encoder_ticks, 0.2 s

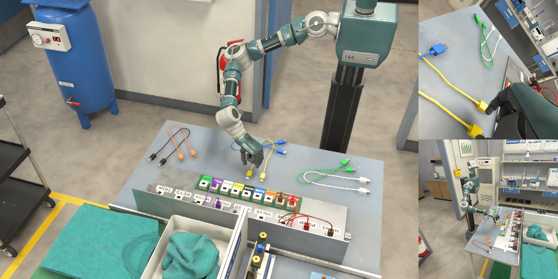R joints 32 63 -44 83 106 -62 -92, 505 -313 854, 21 0 -98, 5 100 1, 21, tips 15 22 124, 15 72 126, 6 44 74, -10 40 66, -22 39 59. Torso joints 748. Base. Camera 1566 -58 2003, -68 -27 -68, -33 94 -5
2417,2767,1543,2996,3253,1340,1005,21,15,22,124,15,72,126,6,44,74,-10,40,66,-22,39,59,748,0,0,2048

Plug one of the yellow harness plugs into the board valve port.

2418,2746,1540,2965,3247,1339,987,22,15,22,124,15,71,126,7,44,74,-10,40,65,-22,39,59,748,0,0,2048
